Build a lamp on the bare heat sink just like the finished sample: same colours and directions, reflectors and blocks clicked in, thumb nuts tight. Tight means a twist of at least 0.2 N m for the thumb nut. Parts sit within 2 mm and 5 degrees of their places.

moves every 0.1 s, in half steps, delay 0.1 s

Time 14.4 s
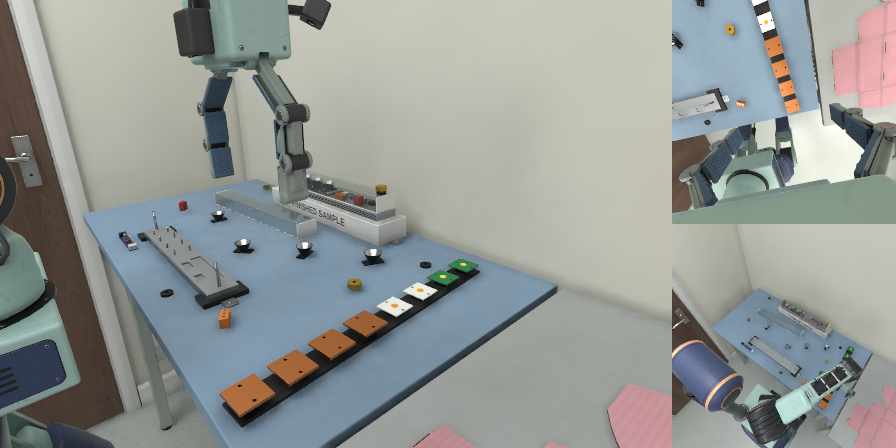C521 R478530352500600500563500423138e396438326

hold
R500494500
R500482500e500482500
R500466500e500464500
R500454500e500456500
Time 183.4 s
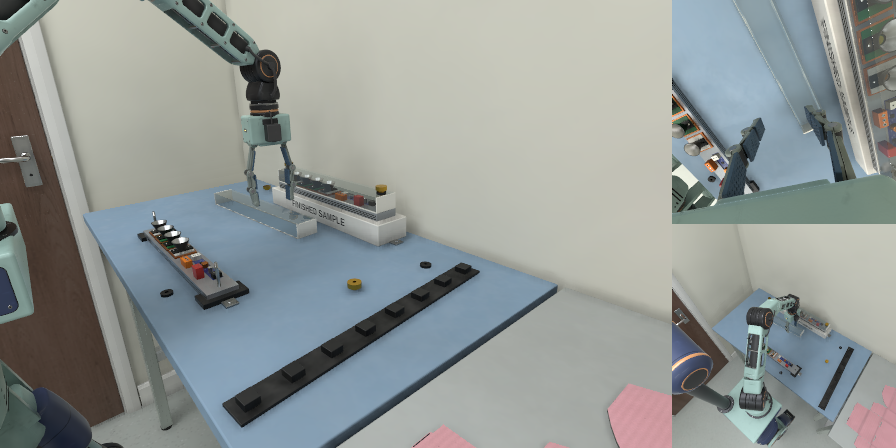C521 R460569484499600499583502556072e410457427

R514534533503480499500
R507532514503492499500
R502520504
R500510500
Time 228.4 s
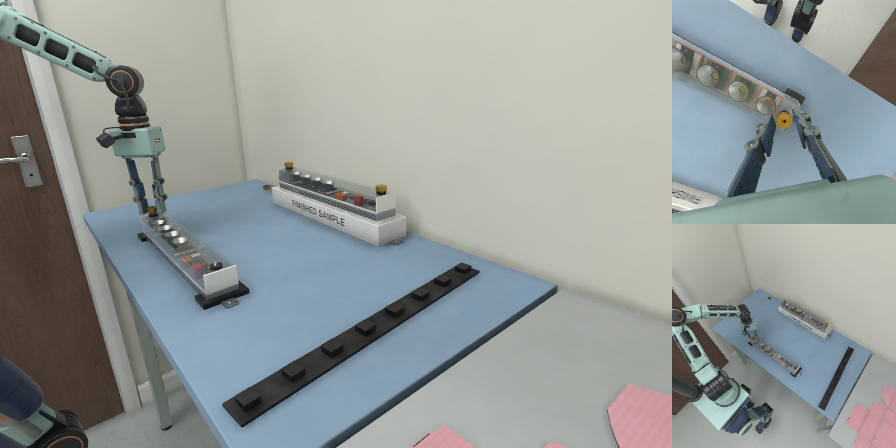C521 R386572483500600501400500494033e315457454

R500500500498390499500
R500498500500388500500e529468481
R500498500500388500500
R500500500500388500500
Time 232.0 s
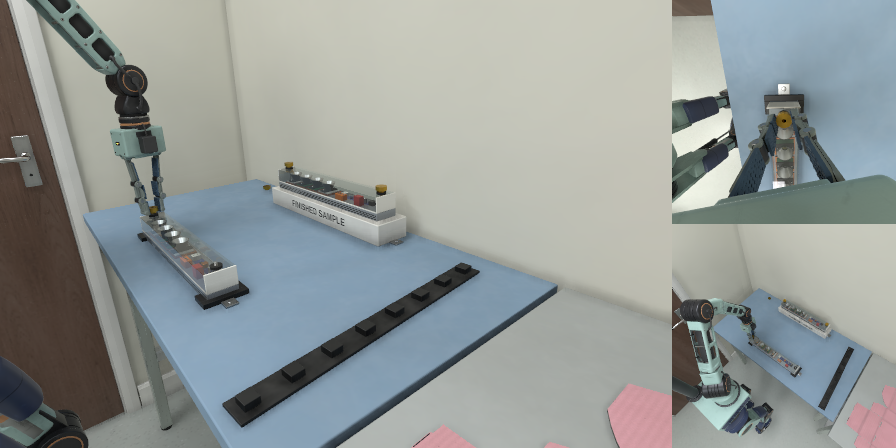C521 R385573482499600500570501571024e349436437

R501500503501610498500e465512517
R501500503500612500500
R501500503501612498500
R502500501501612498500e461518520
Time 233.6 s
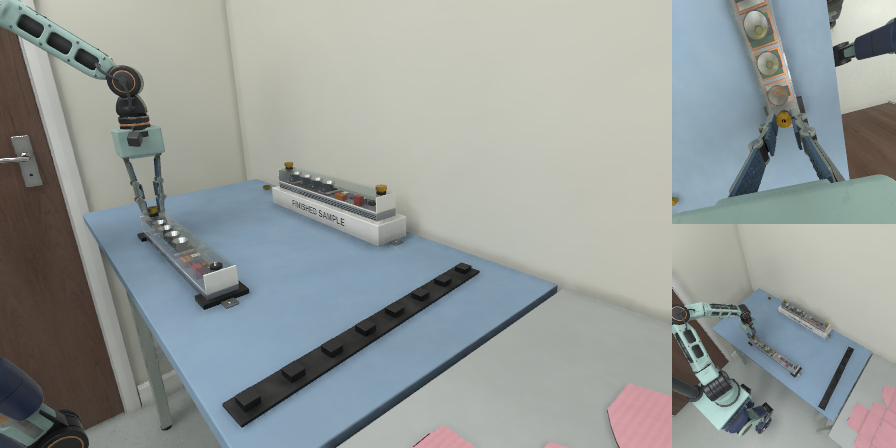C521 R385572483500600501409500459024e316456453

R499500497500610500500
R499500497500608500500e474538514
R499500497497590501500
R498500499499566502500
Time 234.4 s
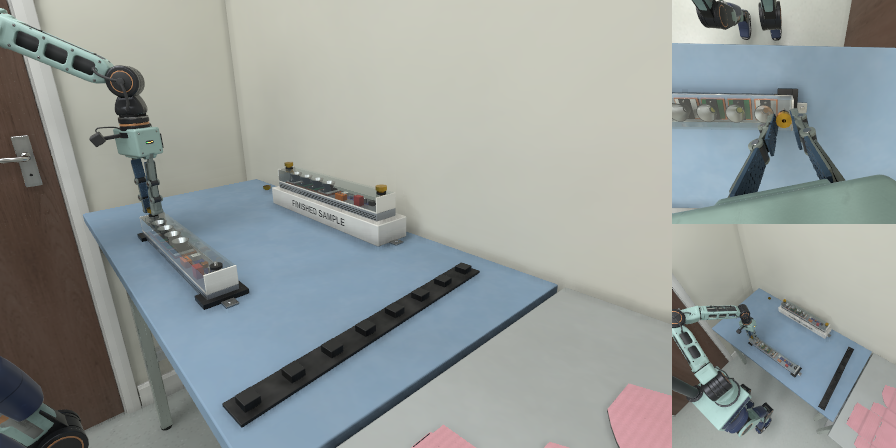C521 R385572483500600500419500559024e310465457

R498500499500500500510
R498500499500500500509
R500500500
hold
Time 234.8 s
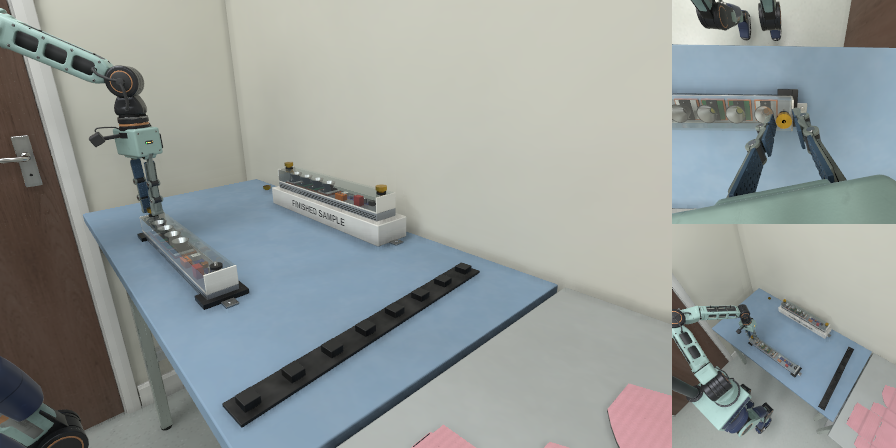C521 R385572483500600500419500559033e310464457

R500500500500494500500
R500500500500474500500
R501500498500448500500e509488497
R503500499500418500500
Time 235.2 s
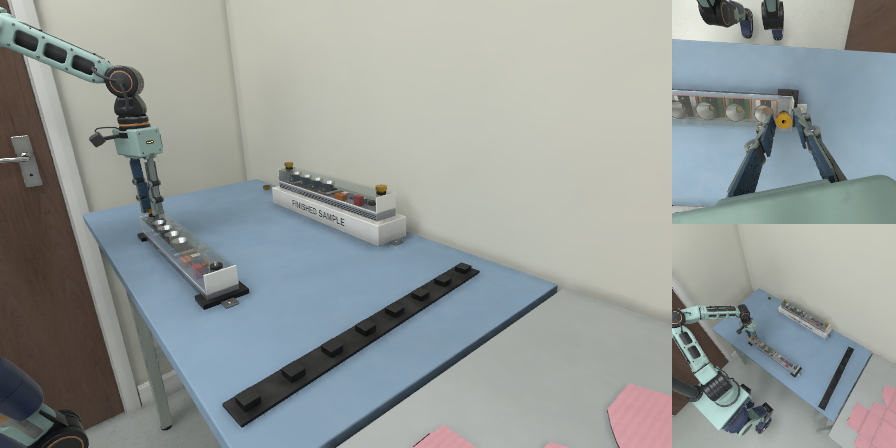C521 R385573483500600500415500552033e310464456

R500500500500398500500
R502500501500390500500e523468487
R501500498500390500500
R500500500500388500500
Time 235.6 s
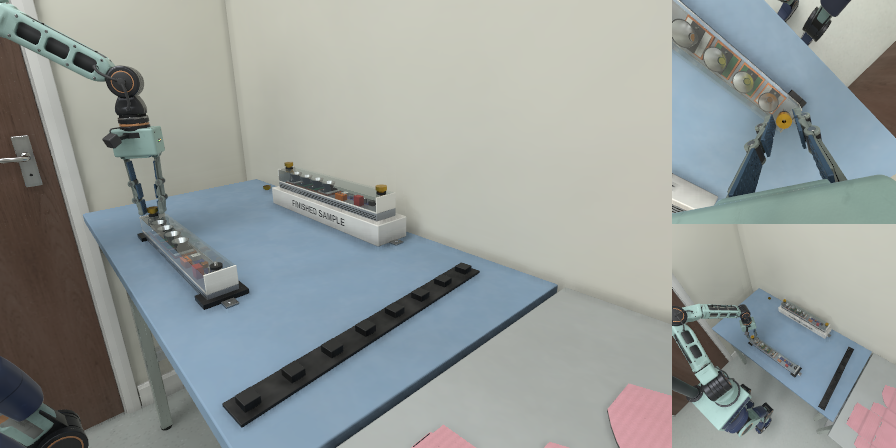C521 R385573482500600500404500473033e316456453

R502498501500386500500e530466484
R502498501500388500500
R500500500500388500500
R500500500500390500500e532472480
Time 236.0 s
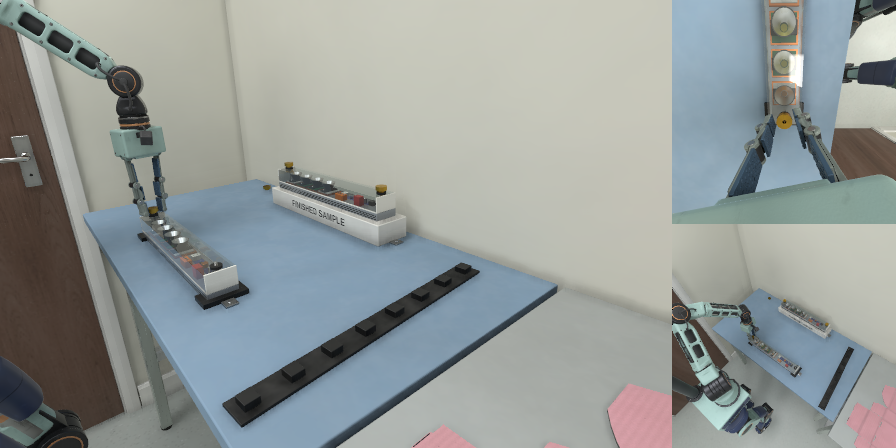C521 R386573483500600500457500410033e324448449

R502500501500388500500
R501500503500388500500
R500498500500388500500e535476483
R500498500500390500500
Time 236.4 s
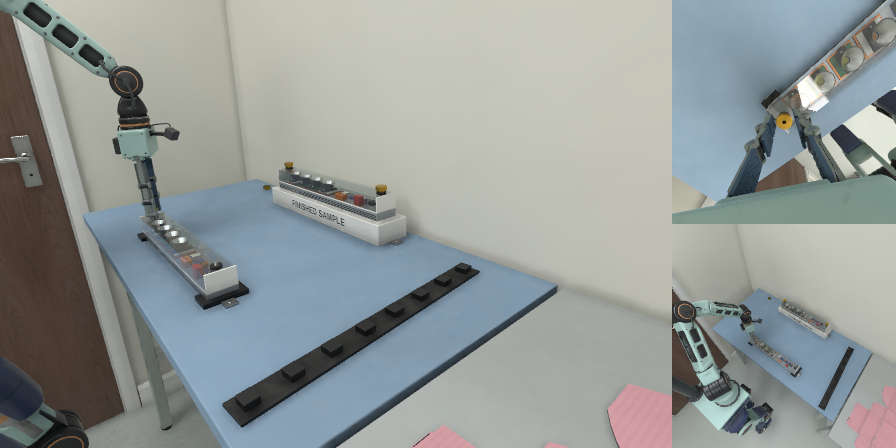C521 R386573483500600500530500405033e330444446

R499500502500390500500
R499500502500390500500e534484481
R500500500500388500500
R500500500500388500500
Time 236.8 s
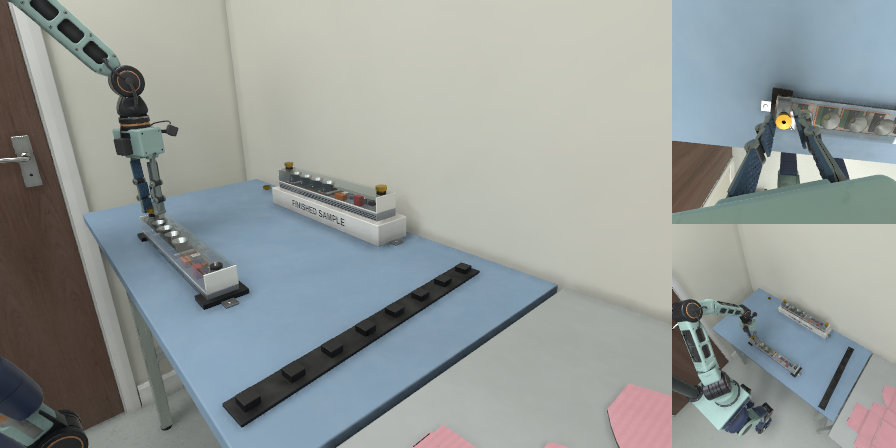C521 R385573483500600500591500460033e338440442

R498500499500390500500e532488485
R497500501500390500500
R498500499500388500500
R503498499500390500500
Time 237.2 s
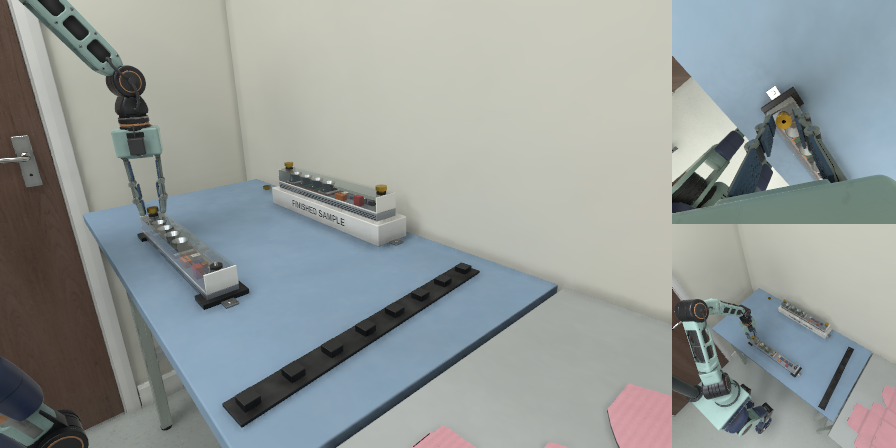C521 R385573482499600500591500542033e345437438

R501500498500388500500e528494487
R498500499500388500500
R498500499500394500500
R500500500500410500500
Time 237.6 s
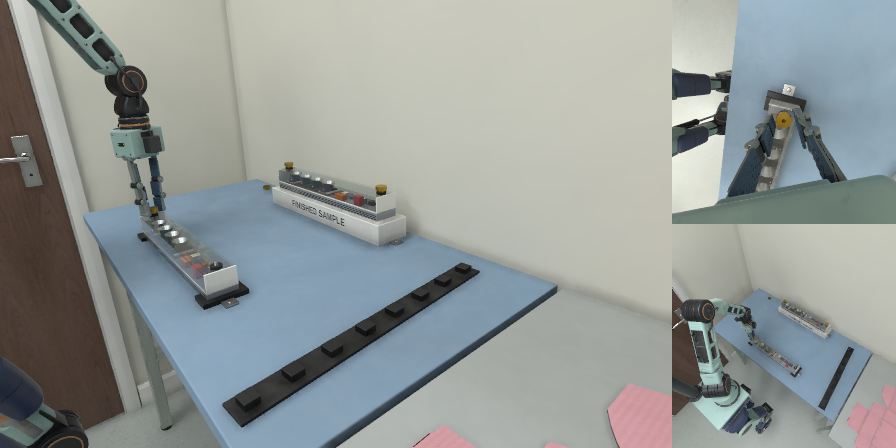C521 R385573482499600500528500596033e352435435

R500500500500434500482
R500500500500464500500
hold
hold
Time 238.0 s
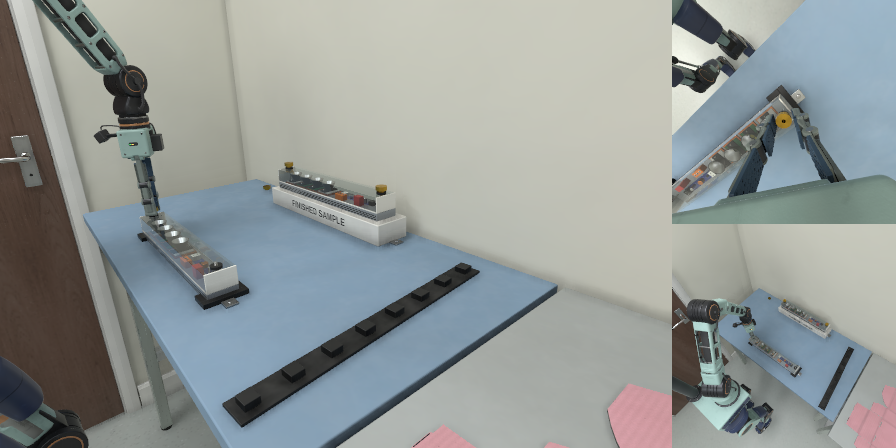C521 R385573482499600500477500597025e357435433

hold
hold
R500500500500504500500
R500500500500526500500
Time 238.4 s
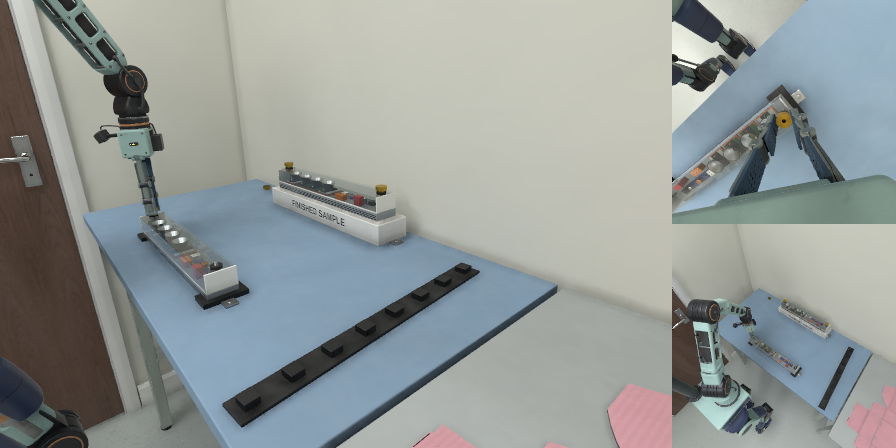C521 R385573482499600500477500597024e357435433

R500500500500552500500
R500500500500580500500e474504514
R499500502500602500500
R499500502500610500500
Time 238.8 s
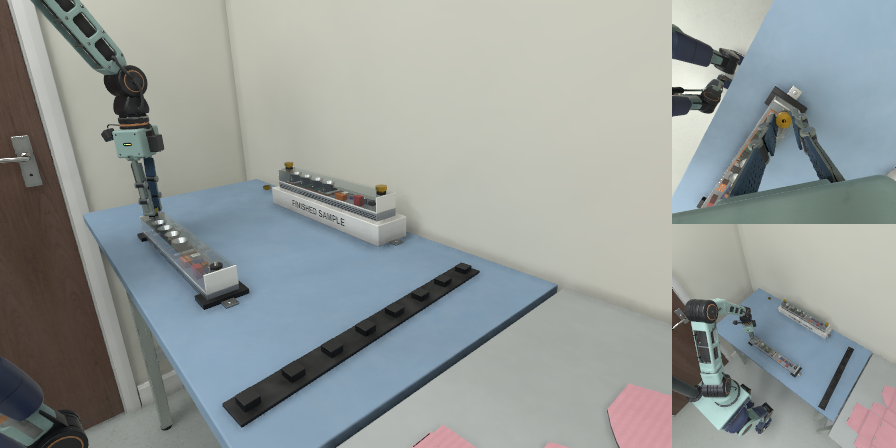C521 R385573482499600500515500599024e354435434

R501500503500610500500
R501500503500610500500e465510517
R501500503500610500500
R501500503500610500500
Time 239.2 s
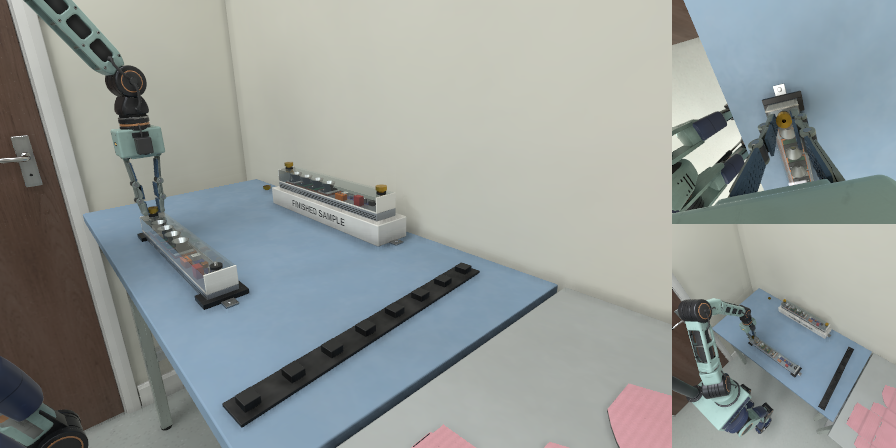C521 R385573482499600500589501546024e345437439

R501500503500612500500e464514519
R502500501500610500500
R502500501500612500500
R502500501500612500500e462520521
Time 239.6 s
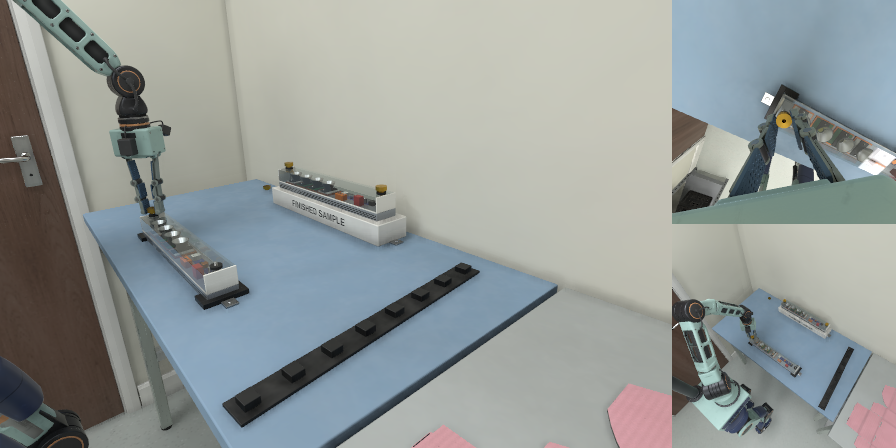C521 R385573482500600500596500474024e339439441

R502500501500612500500
R503500499500610500500
R503500499500612500500e460524521
R501500498500612500500
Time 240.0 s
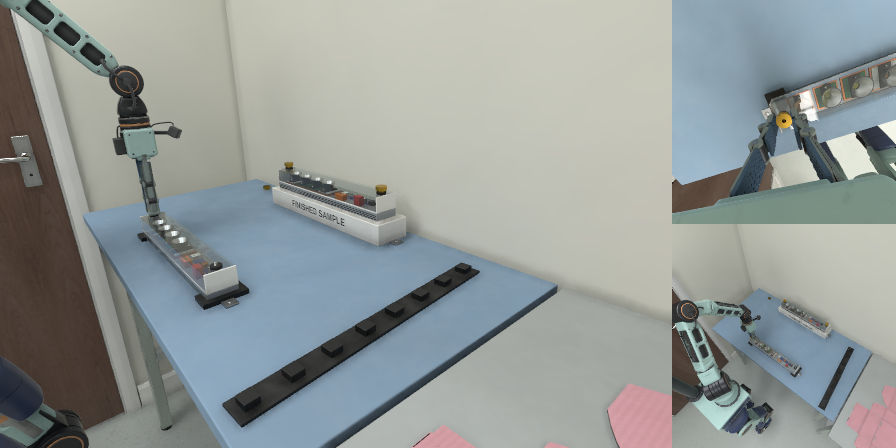C521 R385573483500600500534500406024e329445447

R501500498501612498500
R501500498498612499500e459532519
R501500498498610499500
R499500497498612499500
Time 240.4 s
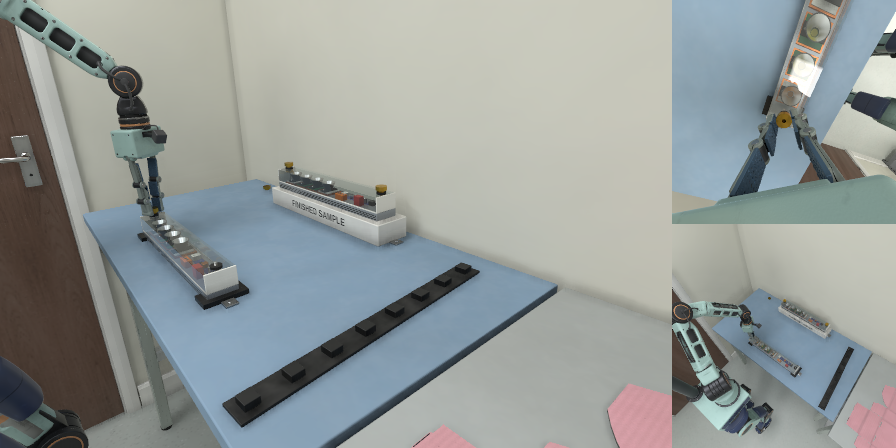C521 R385573483500600500461500408024e323449450

R499500497498614499500e464536519
R499500497498612499500
R499500497498612499500
R499500497500612500500e470538516
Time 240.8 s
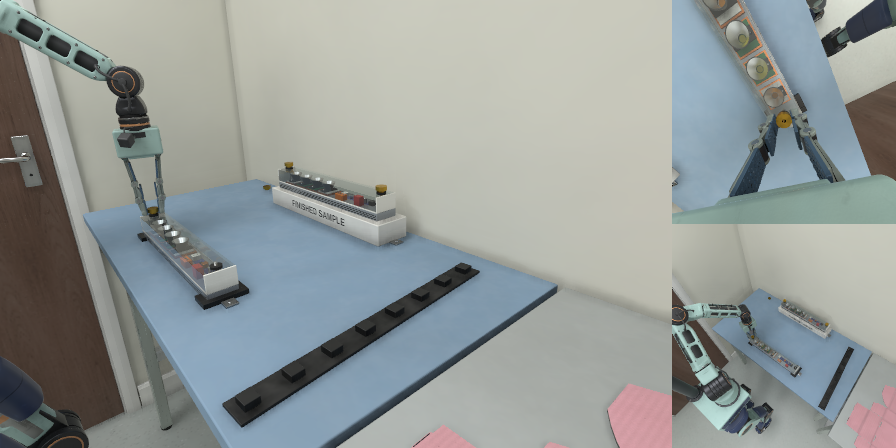C521 R385573483500600500402500478024e315458454

R499500497500610500500
R498500499498590499500
R498500499498568499500
R498500499500538500500
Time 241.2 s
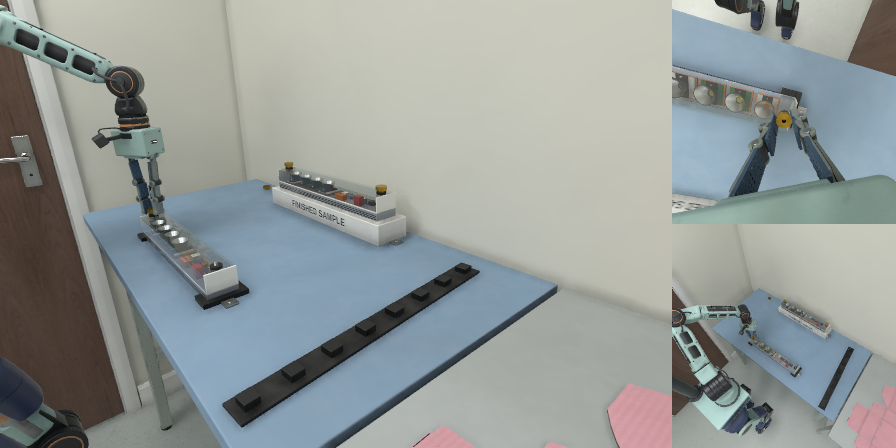C521 R385573483500600500413500550024e310464457

hold
hold
R498500499500500500510
R498500499500500500508
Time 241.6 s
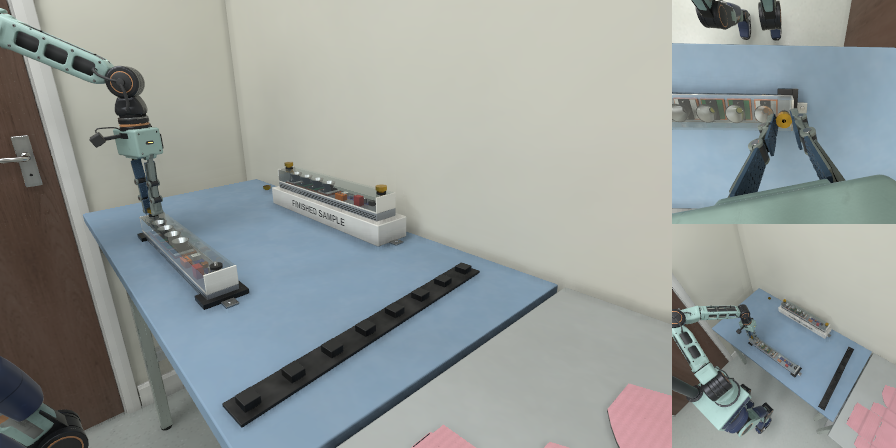C521 R385573483500600500419500559024e310465457

hold
hold
R502500501500496500500
R502500501500474500500e503498499
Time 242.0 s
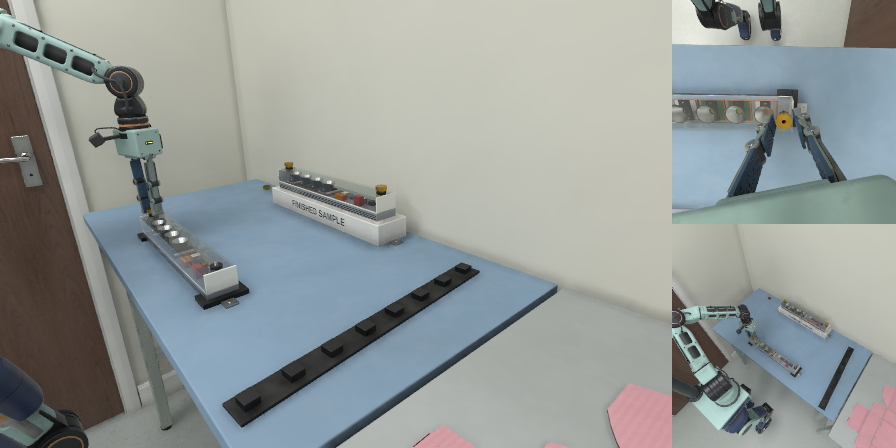C521 R385573483500600500419500559032e310464457

R501500498500446500500
R501500498500418500500
R501500498500398500500e521470490
R502500501500390500500
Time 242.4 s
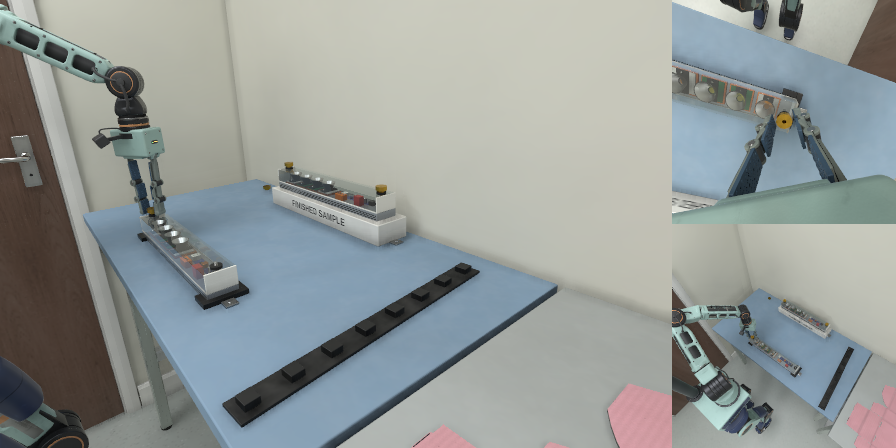C521 R385573482500600500401500514032e313460455

R500500500498390499500
R502498501500388500500e527468484
R500498500500386500500
R500500500500388500500
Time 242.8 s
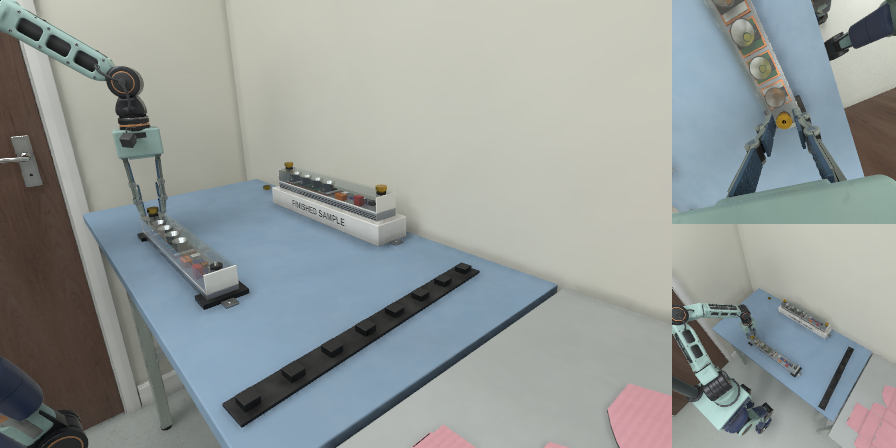C521 R386573482500600500417500444032e318454453

R502500501500388500500e535470483
R502500501500388500500
R500500500500388500500
R500500500500388500500e535474483
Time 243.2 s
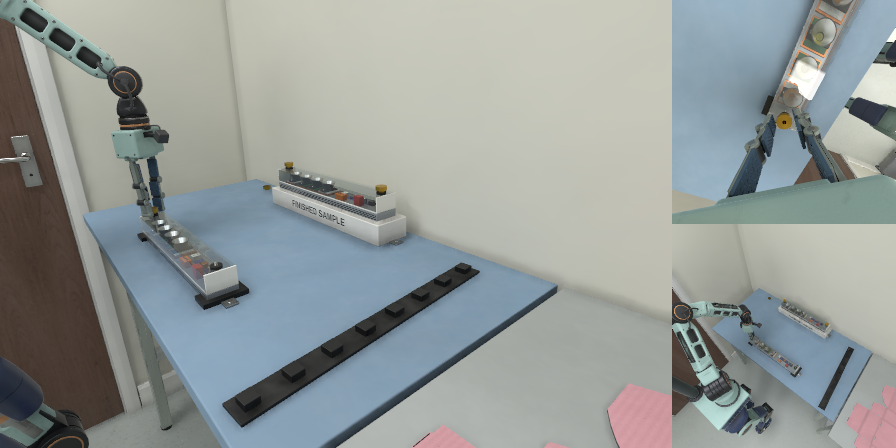C521 R386573483500600500487500401032e325447449

R500500500500390500500
R499500502500388500500
R500498500500388500500e535482483
R499498502500390500500
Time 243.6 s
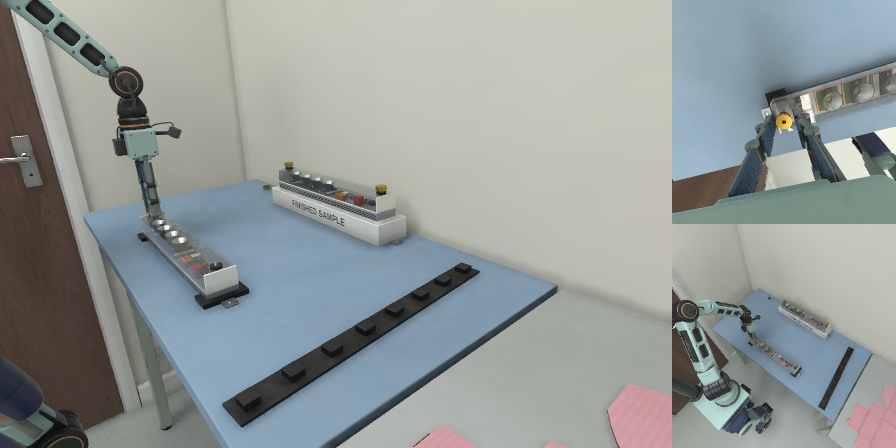C521 R386573482500600501574500432032e336441443

R499500502500388500500
R500500500500388500500
R500500500500388500500e532490485
R499500502500388500500
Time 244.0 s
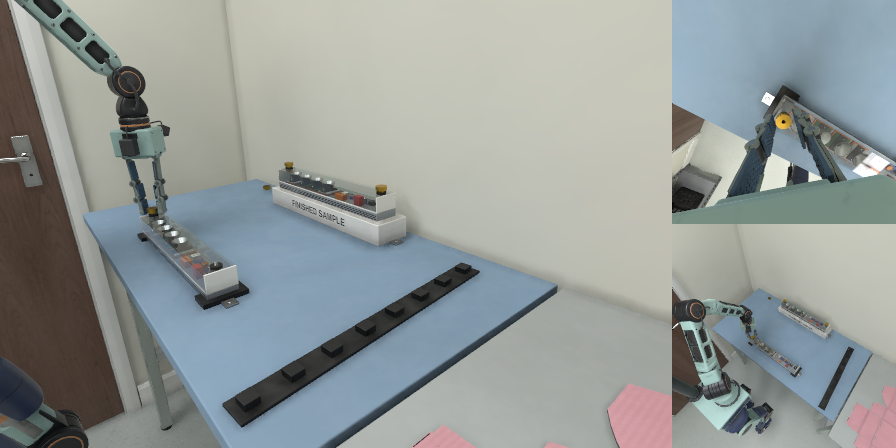C521 R385573482499600500600501501032e342438440

R497500501498390499500
R501498498500390500500
R501500498500388500500e532492485
R499500497500388500500
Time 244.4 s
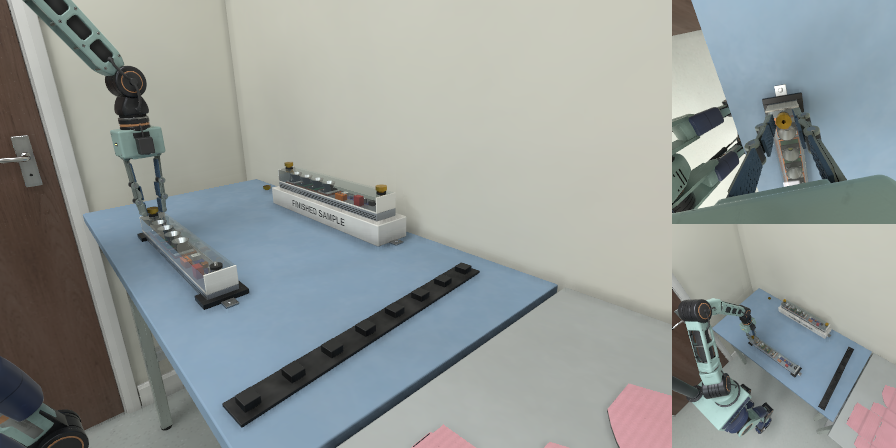C521 R385573482499600500557500582032e351436436

R497500501500392500500
R500500500500410500500
R500500500500434500483
R500500500500464500500
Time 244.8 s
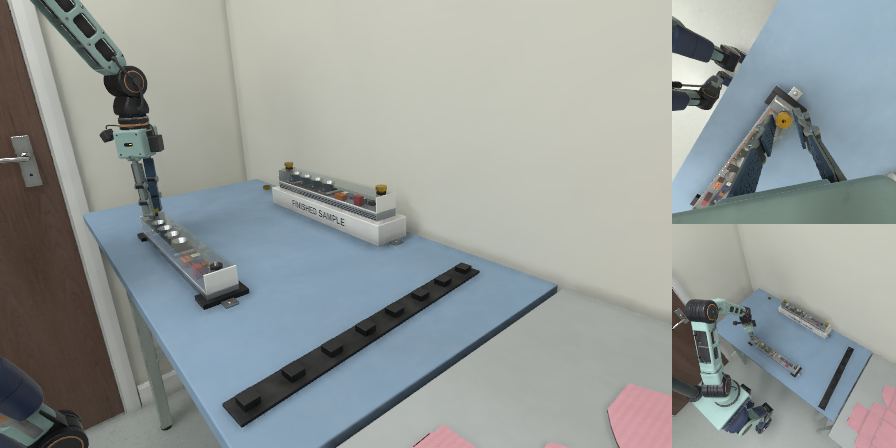C521 R385573482499600500493500600032e356435434

R501500498500490500500
R500500500
hold
hold
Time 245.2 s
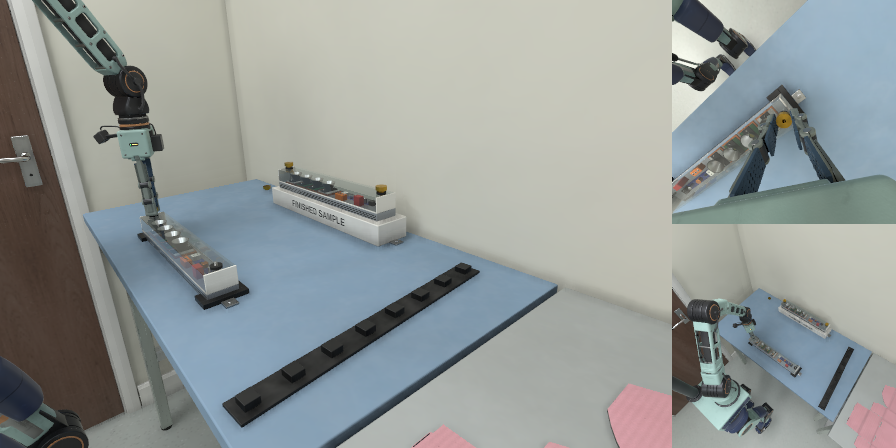C521 R385573482499600500476500597024e357435433

R500500500500504500500
R500500500500526500500e487502508
R500500500500554500500
R500500500500582500500
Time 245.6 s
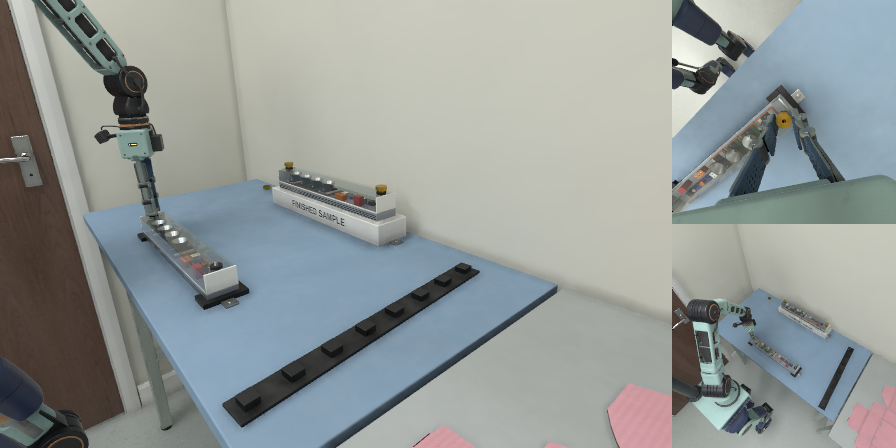C521 R385573482499600500490500600024e355435434

R500500500500602500500
R500500500500608500500e467508517
R501500503500612500500
R501500503500612500500
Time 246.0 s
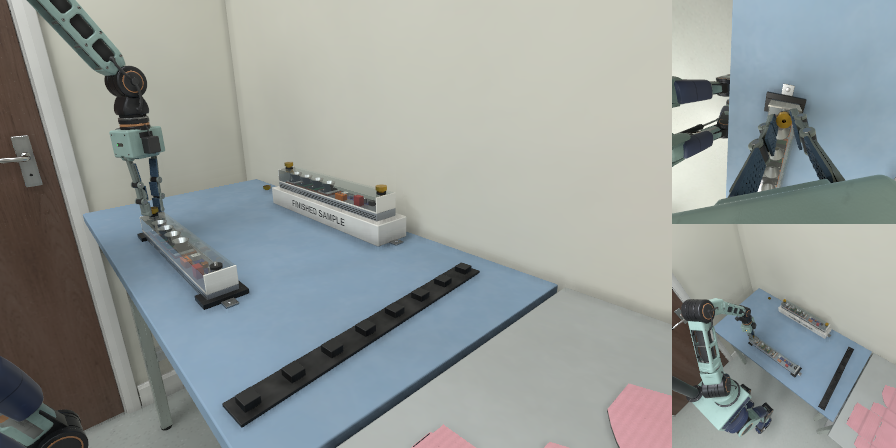C521 R385573482499600500553501585024e350436436

R501500503500612500500e465510517
R502500501500612500500
R502500501500610500500
R502500501500610500500e462516518
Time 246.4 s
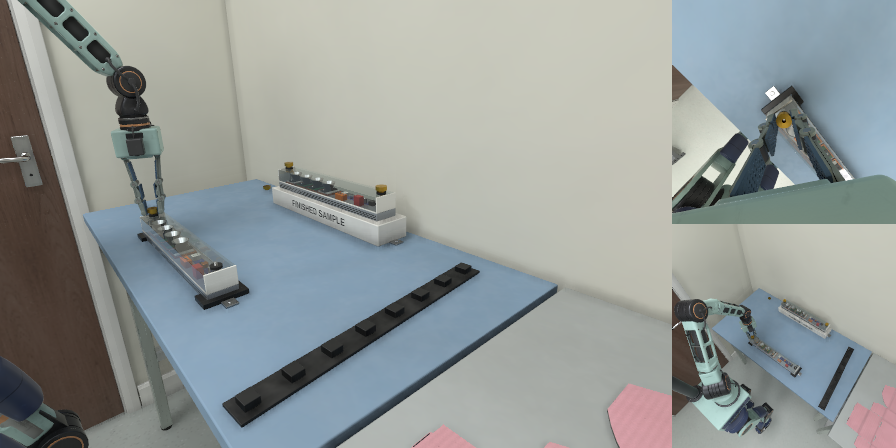C521 R385573482499600500600501504024e341438441

R502500501500610500500
R502500501500614500500
R502500501500614500500e460520521
R501500498500612500500
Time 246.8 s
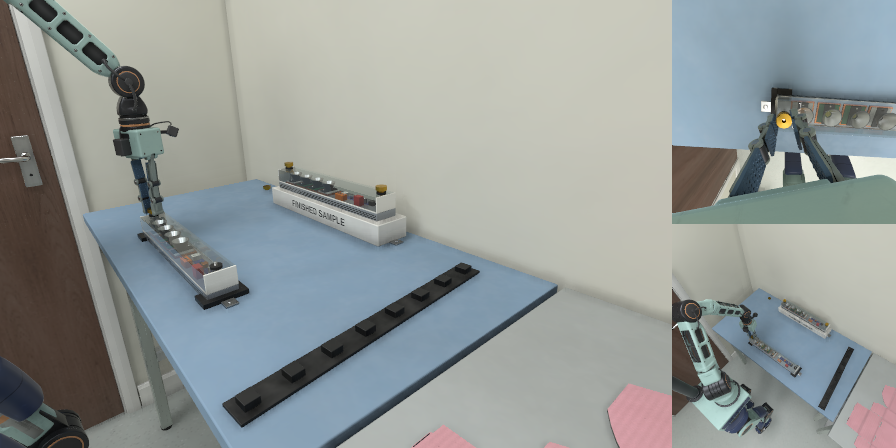C521 R385573483499600500577501436024e335441444

R501500498500612500500
R501500498500610500500e461528520
R501500498500612500500
R501500498498614499500
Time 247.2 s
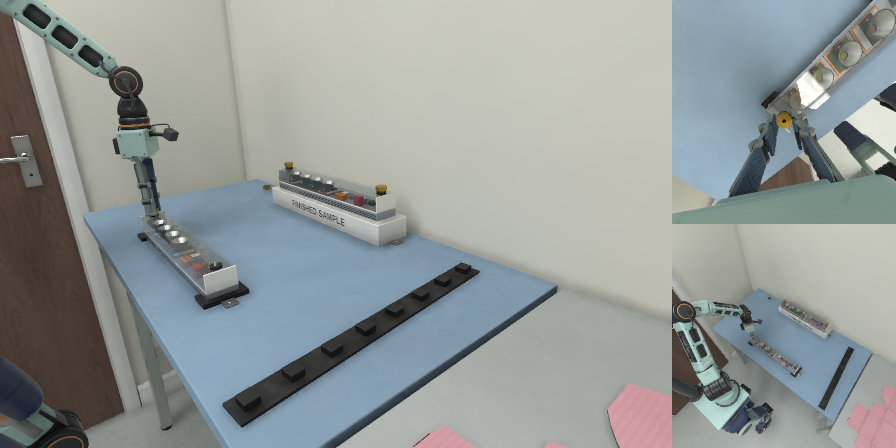C521 R386573483500600501493501400024e325448449

R499500497498614499500
R499500497498612499500e461536520
R499500497498610499500
R499500497498612499500
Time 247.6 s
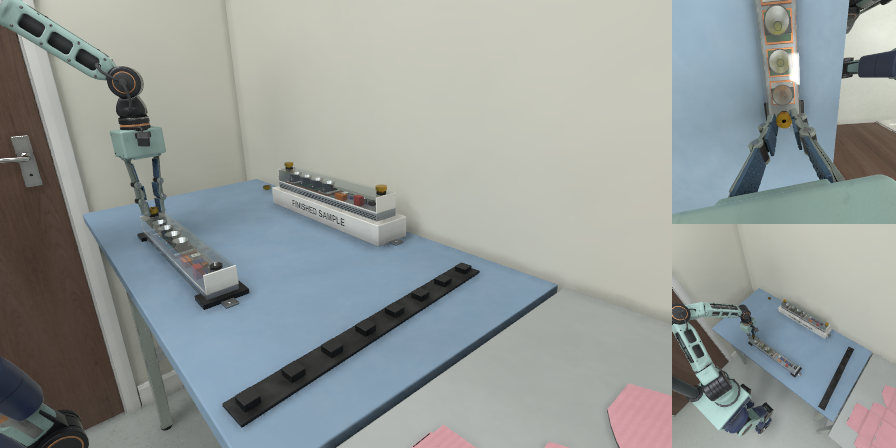C521 R386573483500600501427500432024e319453452

R499500497500614500500e469538518
R499500497500614500500
R498500499498610499500
R498500499497592501500
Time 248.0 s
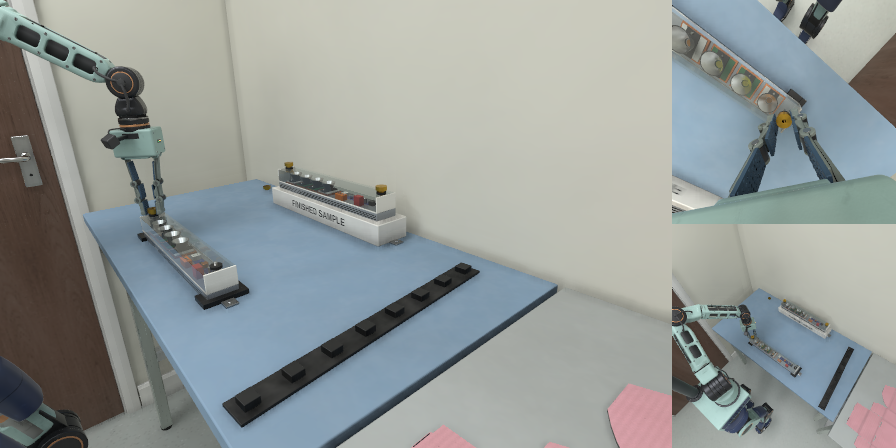C521 R385573483500600501402500521024e311462456

R498500499499566502500e487524508
R498500499500536500500
R498500499500512500500
hold
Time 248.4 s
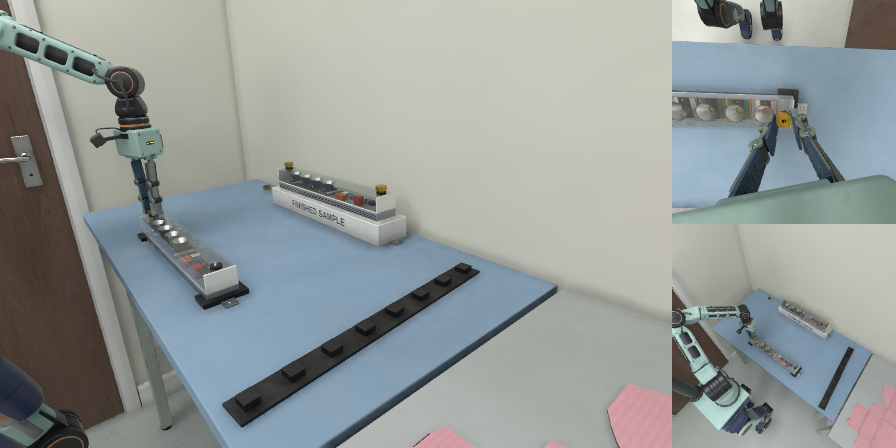C521 R385573483500600500419500558024e309466457

hold
R500500500500500500510
R500500500500500500509
hold
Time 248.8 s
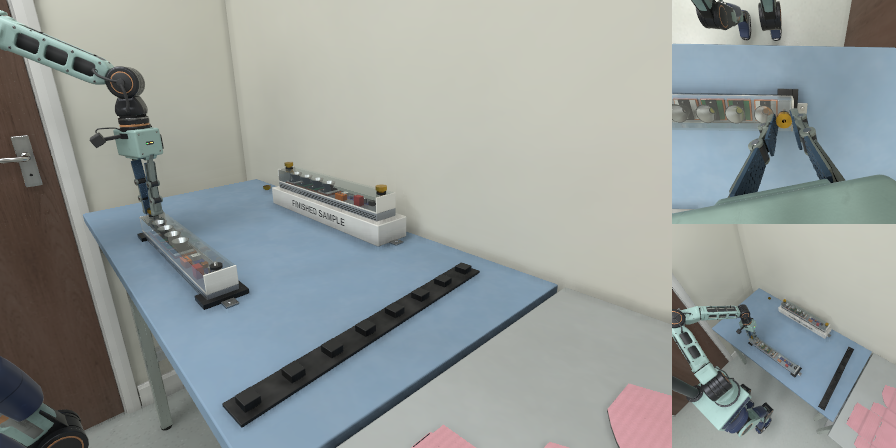C521 R385573483500600500419500559027e309466457

R500500500
R500500500500486500500
R500500500500462500500
R501500498500436500500
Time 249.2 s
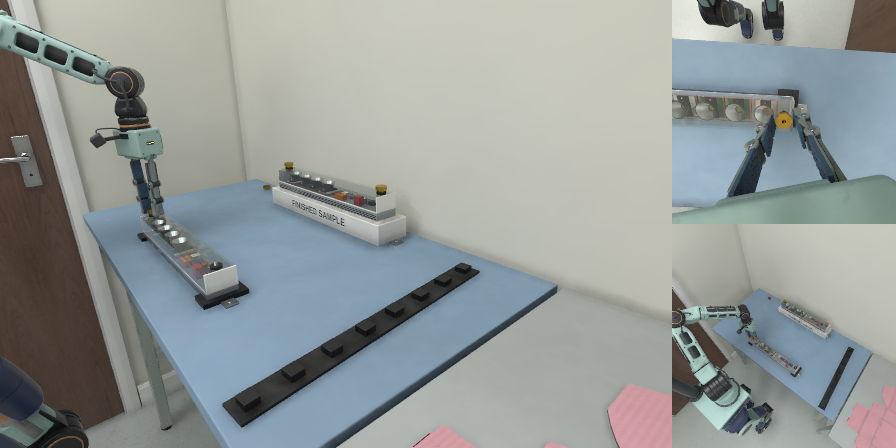C521 R385573483500600500415500552033e310465457

R503500499500412500500e515476491
R501500498500396500500
R500500500500394500500
R500498500500394500500e523468487
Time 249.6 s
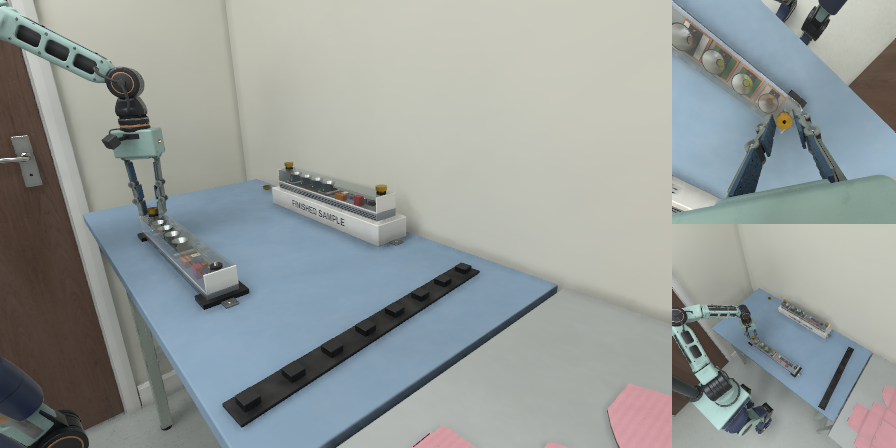C521 R385573482500600500401500486033e313460455

R502498501500394500500
R500500500500392500500
R502500501500392500500e530470484
R502500501500394500500
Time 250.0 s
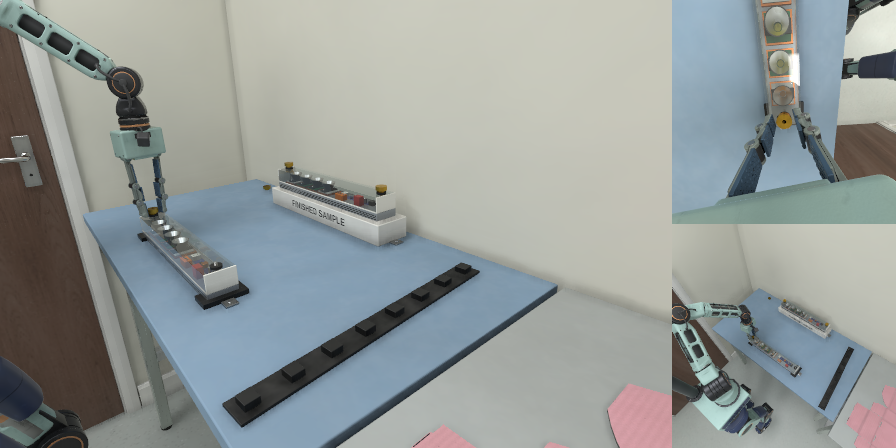C521 R386573482500600500442500419033e320452452

R499500502500394500500
R500498500500394500500e533474483
R500498500500392500500
R499500502500392500500
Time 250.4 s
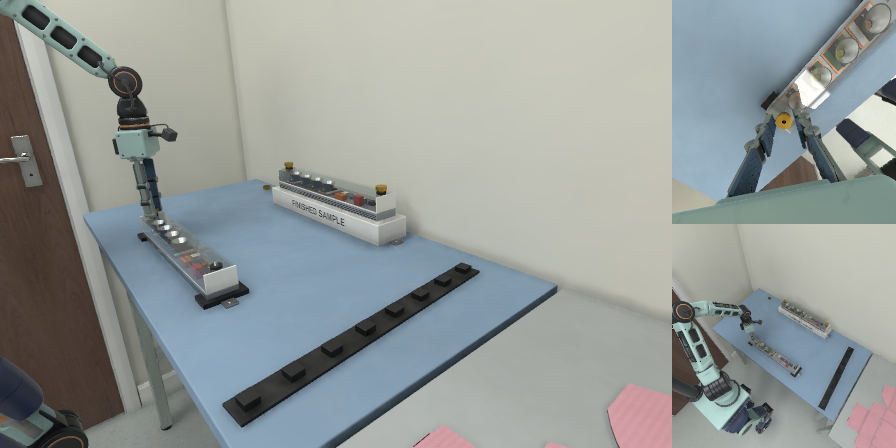C521 R386573482500600500519500402033e327446448

R502500501500394500500e534480484
R502500501500394500500
R499500502500392500500
R500500500500394500500e533486483
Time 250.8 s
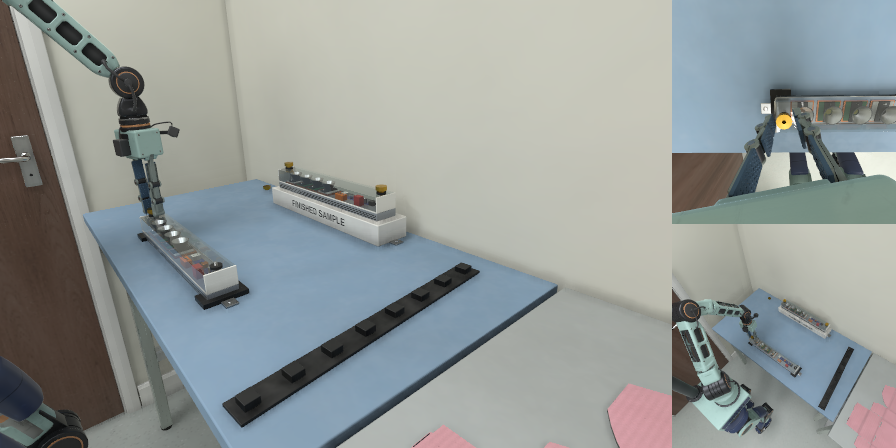C521 R385573483500600500590500456033e337440443

R500500500500394500500
R497498501500404500500
R500498500500422500500
R500500500500452500482
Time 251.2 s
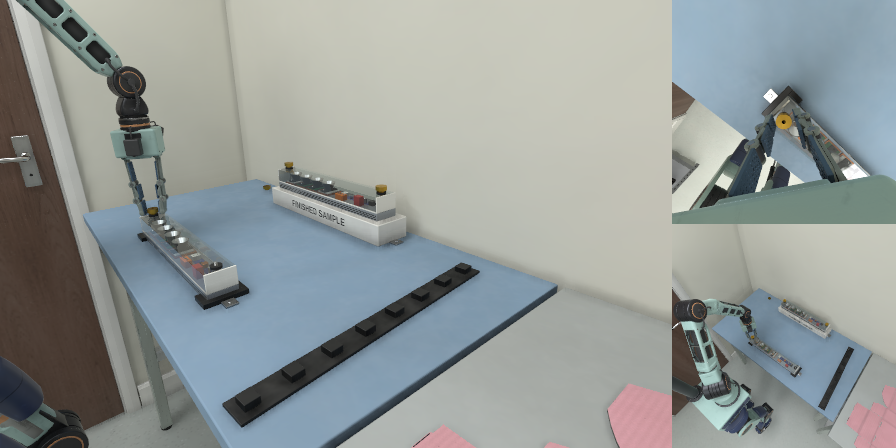C521 R385573483499600500598501519033e342438440

R500502500500480500500
R498500499500496500500
hold
hold
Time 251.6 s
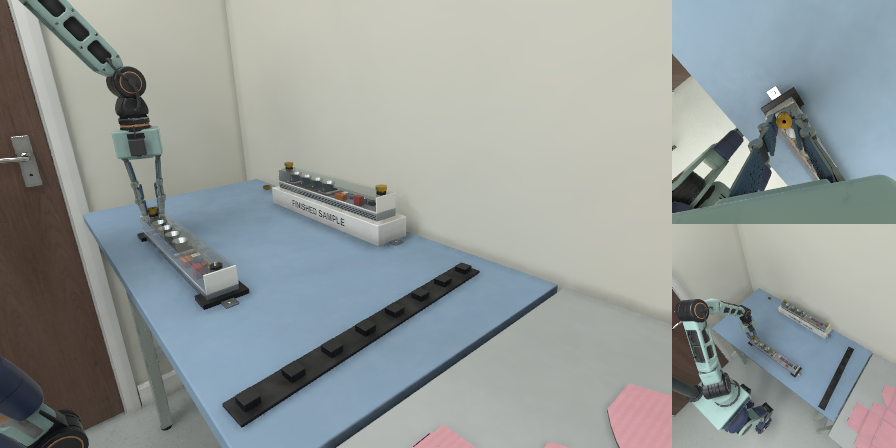C521 R385573483499600500594501534024e345437439

hold
R500500500500512500500
R500500500500534500500
R500500500500560500500e475508512
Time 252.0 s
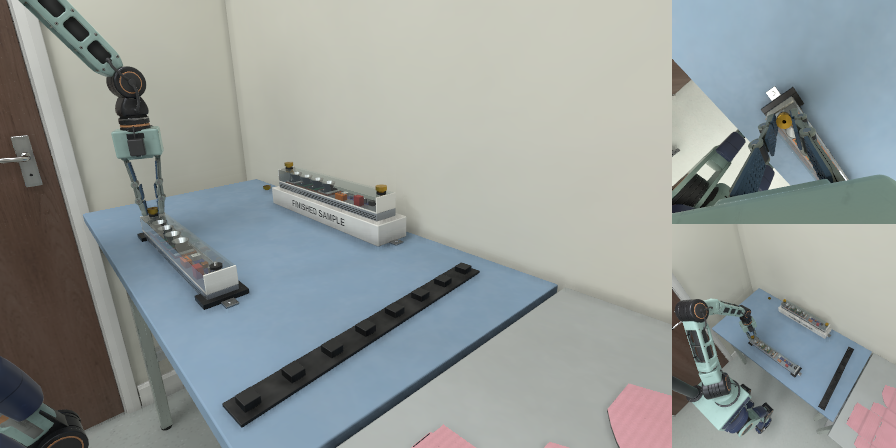C521 R385573483499600500596501527024e344437439

R501500498500582500500
R501500498500592500500
R501500498500596500500
R501500498500598500500e464518519
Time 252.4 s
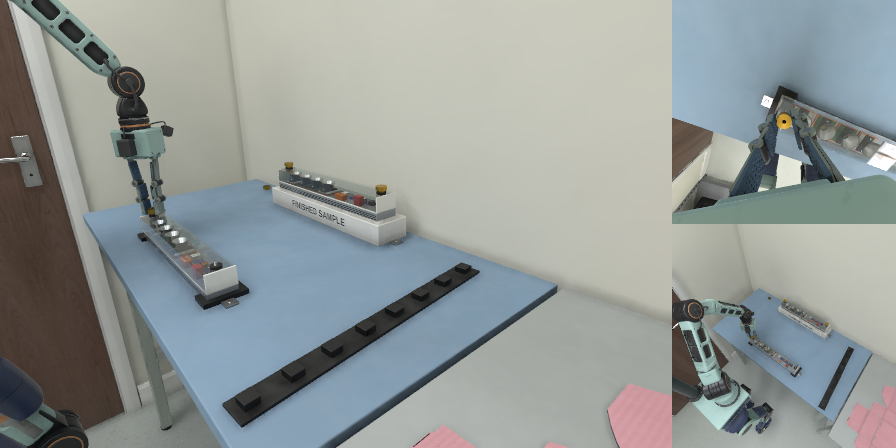C521 R385573483500600500591500458024e337440443

R501500498500600500500
R501500498500598500500
R501500498500598500500
R501500498500596500500e465524517
